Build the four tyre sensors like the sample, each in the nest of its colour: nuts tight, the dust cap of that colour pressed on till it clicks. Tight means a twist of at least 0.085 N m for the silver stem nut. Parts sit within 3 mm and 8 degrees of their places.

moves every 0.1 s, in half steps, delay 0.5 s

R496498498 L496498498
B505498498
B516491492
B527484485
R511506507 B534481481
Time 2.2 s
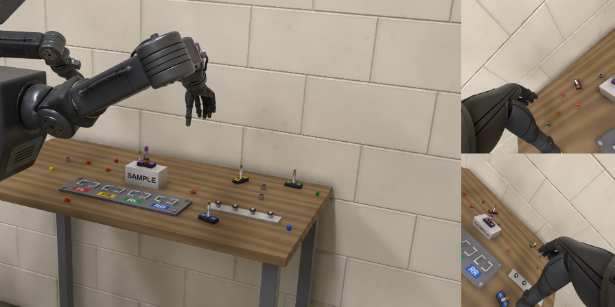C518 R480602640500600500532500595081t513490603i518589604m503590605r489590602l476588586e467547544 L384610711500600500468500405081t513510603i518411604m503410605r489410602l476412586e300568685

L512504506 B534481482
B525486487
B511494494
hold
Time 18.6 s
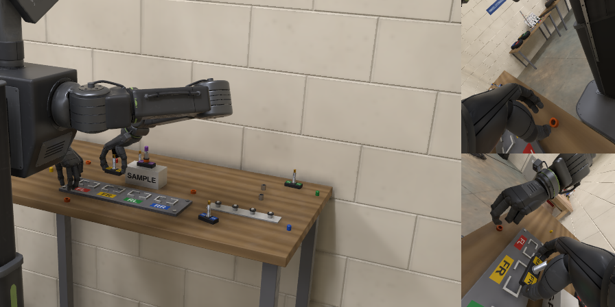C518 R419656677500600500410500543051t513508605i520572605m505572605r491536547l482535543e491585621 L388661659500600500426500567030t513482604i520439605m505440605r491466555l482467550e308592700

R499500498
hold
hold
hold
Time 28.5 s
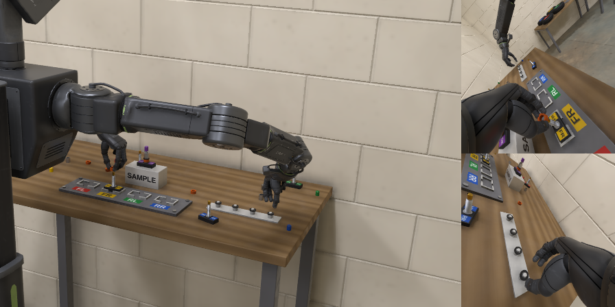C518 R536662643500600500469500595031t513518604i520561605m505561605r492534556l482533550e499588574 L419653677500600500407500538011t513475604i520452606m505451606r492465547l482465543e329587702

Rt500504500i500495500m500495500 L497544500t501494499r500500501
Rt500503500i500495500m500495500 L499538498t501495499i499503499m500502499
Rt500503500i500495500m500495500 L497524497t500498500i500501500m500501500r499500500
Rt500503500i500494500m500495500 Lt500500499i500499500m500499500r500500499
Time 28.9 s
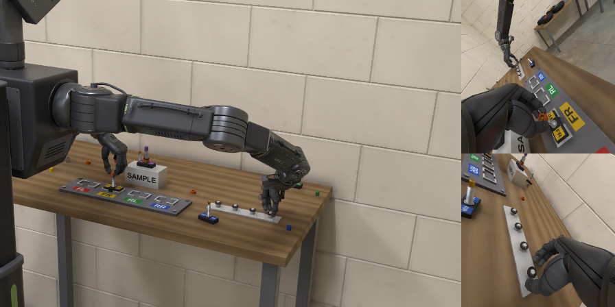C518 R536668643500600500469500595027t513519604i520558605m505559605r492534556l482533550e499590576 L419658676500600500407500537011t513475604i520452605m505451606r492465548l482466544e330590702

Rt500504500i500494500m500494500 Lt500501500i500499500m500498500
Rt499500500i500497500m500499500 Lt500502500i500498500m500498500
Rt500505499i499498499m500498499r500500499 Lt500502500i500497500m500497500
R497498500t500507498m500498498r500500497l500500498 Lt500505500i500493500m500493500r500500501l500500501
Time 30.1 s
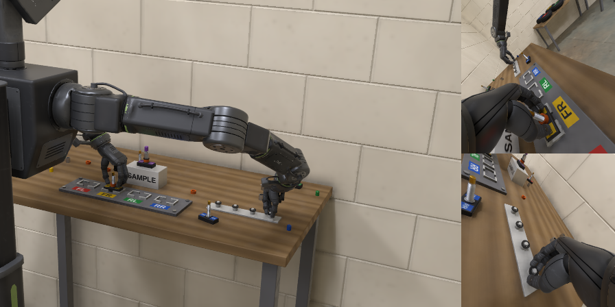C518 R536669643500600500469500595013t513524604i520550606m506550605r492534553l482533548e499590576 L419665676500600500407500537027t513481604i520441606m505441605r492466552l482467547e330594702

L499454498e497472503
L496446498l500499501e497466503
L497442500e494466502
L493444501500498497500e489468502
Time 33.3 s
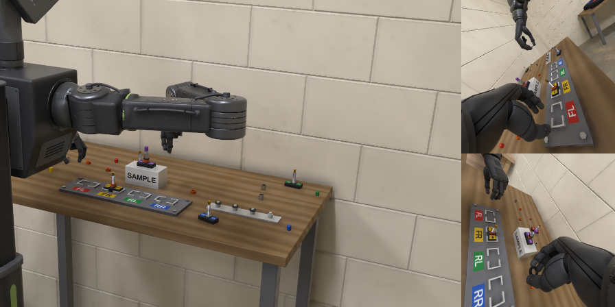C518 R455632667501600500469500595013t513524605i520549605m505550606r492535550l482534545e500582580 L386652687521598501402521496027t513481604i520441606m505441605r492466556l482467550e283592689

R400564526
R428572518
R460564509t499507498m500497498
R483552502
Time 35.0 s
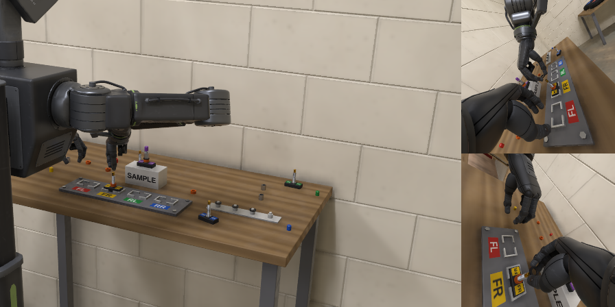C518 R418651677500600500469500595013t512524605i520549605m505550606r492535550l482534545e491589621 L386652687521598501402521496027t513481604i520441606m505441605r492466556l482467550e283592689

hold
hold
R500510500
R500520500
R500524500
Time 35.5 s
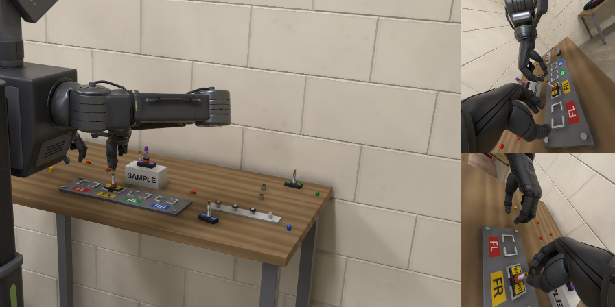C518 R419651677500600500469500595013t513524605i520549605m505550606r492535550l482534545e491589620 L387652687521598501402521496027t513481604i520441606m505441605r492466556l482467550e284592690

R500524500
R500522500
R499524498
R500528497
R500534497
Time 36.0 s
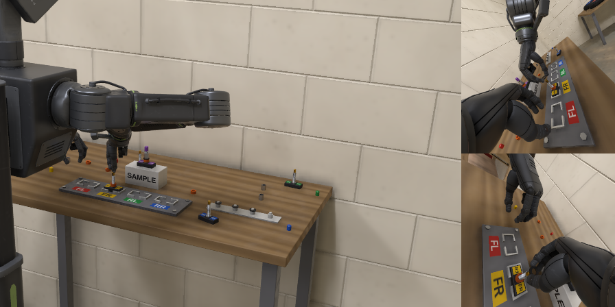C518 R419653677500600500469500595013t513524605i520549605m505550606r492535550l482534545e491590620 L387652687521598501402521496027t513481604i520441606m505441605r492466556l482467550e284592690

R500536497t500507498
R499534498t500506498i500497499
R497524497t500502500i500499500m500499500
Rt500499500i500501500m500501500
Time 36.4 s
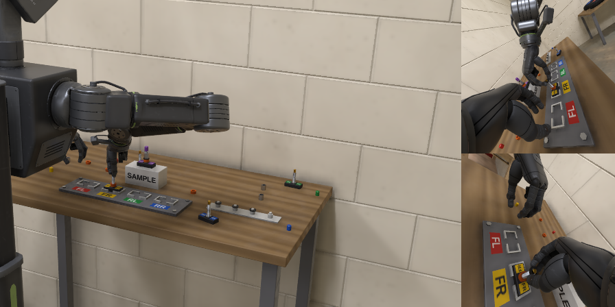C518 R419658677500600500469500595013t513524605i520549605m505550606r492535550l482534545e491594621 L387652687521598501402521496027t513481604i520441606m505441605r492466556l482467550e284592690

Rt500499500i500501500m500502500
Rt500498500i500502500m500502500
Rt500498500i500503500m500503500
Rt500495500i500507500m500507500r500500501l500500501
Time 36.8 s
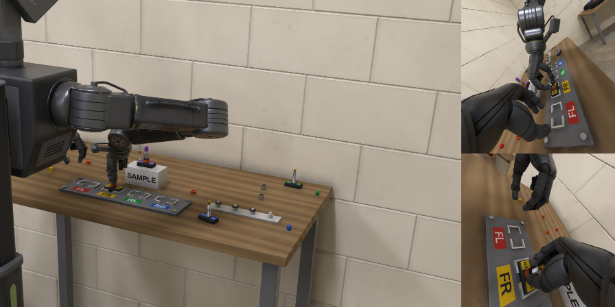C518 R419664677500600500469500595013t513524604i520550606m505550606r492535550l482534545e490598621 L387652687521598501402521496027t513481604i520441606m505441605r492466556l482467550e284592690

Rt500496500i500507500m500507500r500499502l500499502
Rt500499500r500498503
Rl501499502
R502496499r500500502l501499502
R502482499m500500499l500500501
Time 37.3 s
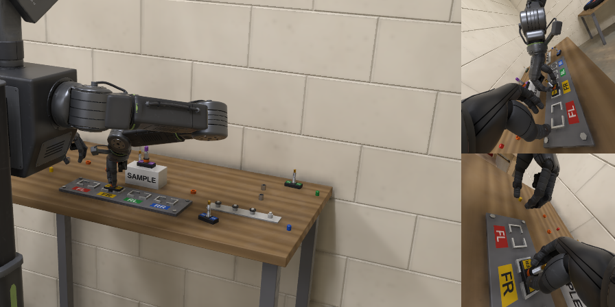C518 R418664677500600500469500595018t513522605i520552606m505552606r492535550l482534545e490598621 L387652687521598501402521496027t513481604i520441606m505441605r492466556l482467550e284592690

R500466497r500500501l500500502
R499452498r500500501
R499444498t500499500i500501500m500501500e503462503
R502438499500502500500r500501501e506456500
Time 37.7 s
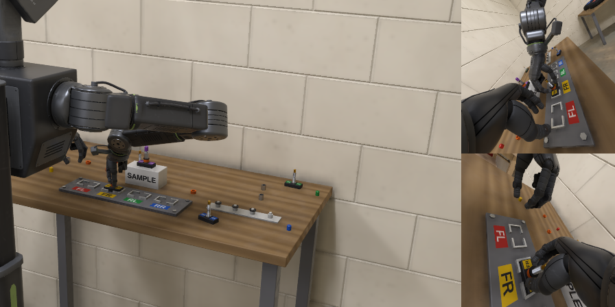C518 R419664677500600500469500595027t513519605i520559606m505559606r492533553l482533548e490598621 L387652687521598501402521496027t513481604i520441606m505441605r492466556l482467550e284592690

R509432498500504500500
R536428498500510500500
R565428499500514500500
R597436498500518500500
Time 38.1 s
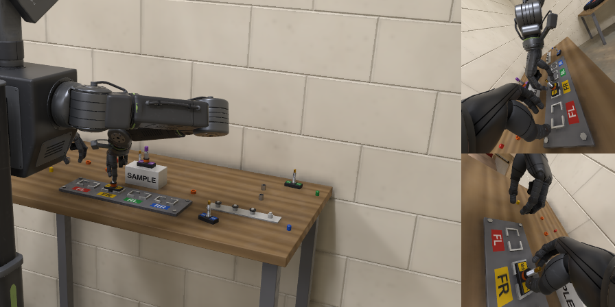C518 R419658677500600500469500595027t513519605i520559606m505559605r492533555l482532550e491594621 L387652687521598501402521496027t513481604i520441606m505441605r492466556l482467550e284592690

R618448498500520500500
R631462498500522500500
R636472498500524500500e519482404
R638478497499524498500
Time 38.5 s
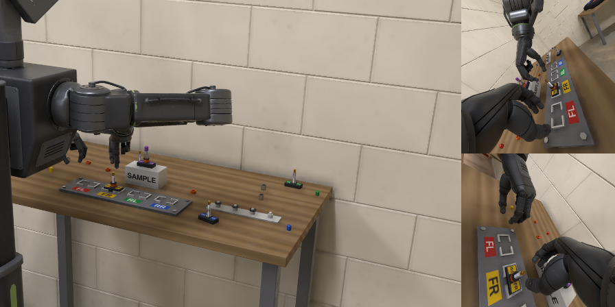C518 R423646678500600500474500597029t513519605i520560606m505560605r492534555l482533550e493587616 L387652687521598500402521496027t513481604i520441606m505441605r492466556l482467550e284592690

R638482497499524498500
R638486500499522498500
R639490498500522500500
R639492498500522500500
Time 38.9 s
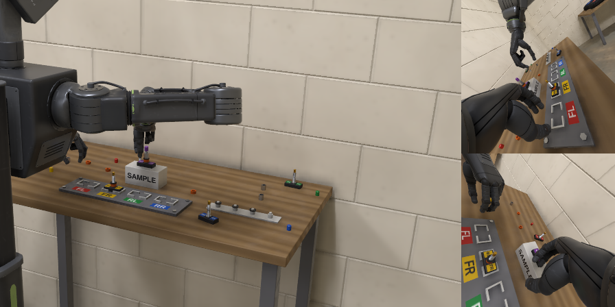C518 R441640678500600500484500599029t513519605i520560606m505560605r492534555l482533550e498583604 L387652687521598501402521496027t513481604i520441606m505441605r492466556l482467550e283592690

R639494498502524499500
R639496498500524497500
R638498497500524497500
R638498497500522497500
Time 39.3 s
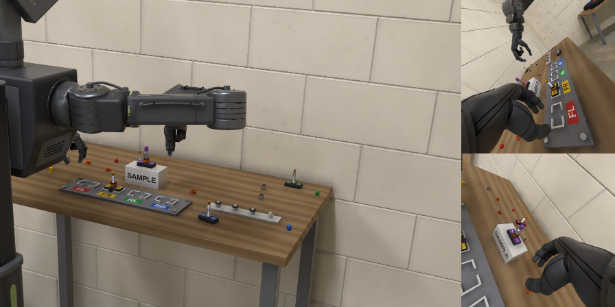C518 R467637678500600500499500600029t513519605i520560606m505560605r492534555l482533550e500582587 L387652687521598501402521496027t513481604i520441606m505441605r492466556l482467550e284592690

R639498498502522499500e498496501
R639500498500522500500
R638500500499524498500
R629500499500522497500
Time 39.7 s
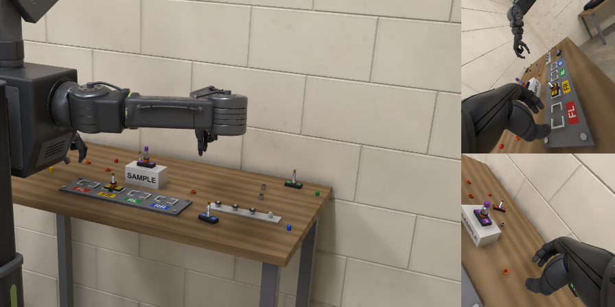C518 R487636678499600500510500599029t513519605i520560606m505560605r492534555l482533550e500583582 L387652687521598501402521496027t513481604i520441606m505441605r492466556l482467550e284592690

R619498500500520497500
R594498498500516497500
R565498499500512497500
R535498501
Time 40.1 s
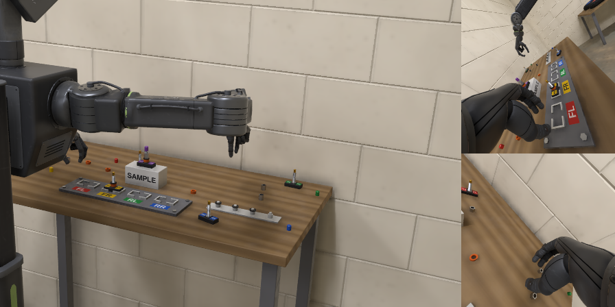C518 R511636678499600500522500597029t513519605i520560606m505560605r492534555l482533550e500583581 L387652687521598501402521496027t513481604i520441606m505441605r492466556l482467550e284592690

R516498500
hold
hold
hold
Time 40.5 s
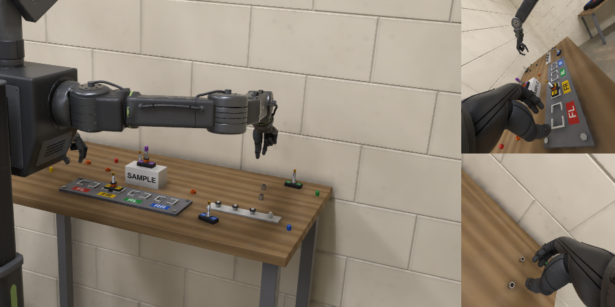C518 R530636678499600500533501594029t513519605i520560606m505560605r492534555l482533550e500583585 L387652687521598501402521496027t513481604i520441606m505441605r492466556l482467550e284592690

hold
hold
R494498500
hold
hold
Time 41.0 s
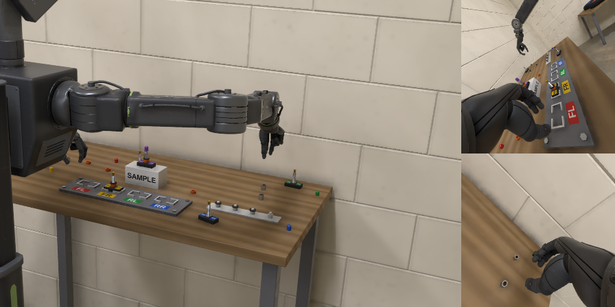C518 R533636679500600500535500594029t513519605i520560606m505560605r492534555l482533550e500583587 L387652687521598501402521496027t513481604i520441606m505441605r492466556l482467550e284592690

R497498500
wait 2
Rt500499500i499502500
Rt500493501i498509501m500494497
Rt500483501i497519501m499480481
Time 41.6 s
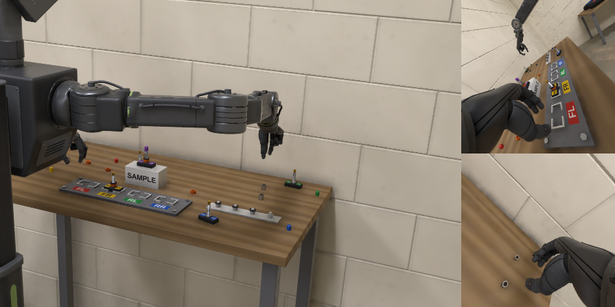C518 R533636679500600500535500594029t513519605i520560606m505560605r492534555l482533550e500583587 L387652687521598501402521496027t513481604i520441606m505441605r492466556l482467550e284592690

Rt500476500i496524499m500479468
Rt500478498i495520497m501486467
Ri495511497m501495479
Rt500493498m500498488
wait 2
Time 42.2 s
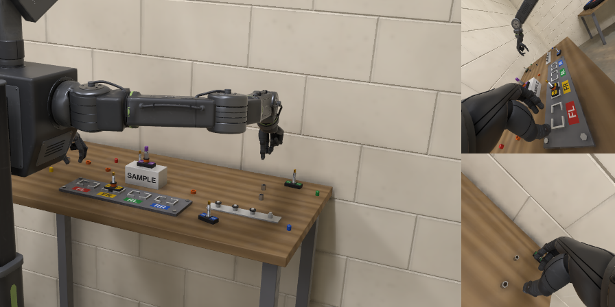C518 R533636679500600500535500594039t512508606i518574607m503546594r492534555l482533550e500583587 L387652687521598501402521496027t513481604i520441606m505441605r492466556l482467550e284592690

R497512497t500509501i500495501m500500499
R497530497t500515501i500489501
R497558497t500516501i500489501
R497580500t500513500i500488500e500516518
